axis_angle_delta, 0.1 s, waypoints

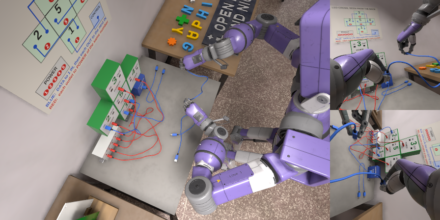R 556 -99 259, 53 -28 -80, 53 85 6, 1, tips 16 36 124, 16 60 125, 6 45 62, -10 43 55. L 461 49 201, 60 -53 -61, -73 -4 -68, 2, tips 16 -35 125, 16 -58 126, 7 -45 62, -10 -43 55. Base. Camera 387 442 1094, 16 -32 -93, -90 -44 -1

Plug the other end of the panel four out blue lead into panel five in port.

right position: 0.0 -0.1 0.0; rotation: -0.04 0.26 -0.96 0.9; gripper: 0.0; thumb: 0.2 2.1 -0.8; index: 0.4 -2.0 -0.8; middle: 0.0 0.0 0.0; ring: 0.0 0.0 0.0
left position: 0.0 0.0 0.0; gripper: 0.0; thumb: 0.1 -1.1 -0.3; index: 0.1 1.1 -0.3; middle: 0.0 0.0 0.0; ring: 0.0 0.0 0.0
base: 0.8 1.8 -0.8
